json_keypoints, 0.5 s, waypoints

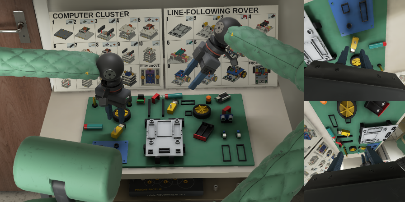R 782 -147 168, -21 54 -81, -93 -37 0, 70. L 646 81 82, 0 0 -100, 28 96 0, 34. Camera -555 -355 1190, 75 19 -64, 21 -98 -4
{"right": {"points": [808.0, -212.6, 265.8, 824.1, -131.0, 168.3, 740.4, -163.9, 168.4]}, "left": {"points": [646.3, 80.7, 201.6, 653.7, 106.8, 81.6, 638.3, 55.0, 81.6]}}

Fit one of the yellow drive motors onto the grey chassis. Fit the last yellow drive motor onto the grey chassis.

{"right": {"points": [786.7, -190.7, 143.1, 848.9, -105.0, 70.8, 760.4, -88.5, 70.3]}, "left": {"points": [646.1, 79.4, 186.4, 653.8, 105.7, 66.5, 638.3, 53.9, 66.4]}}
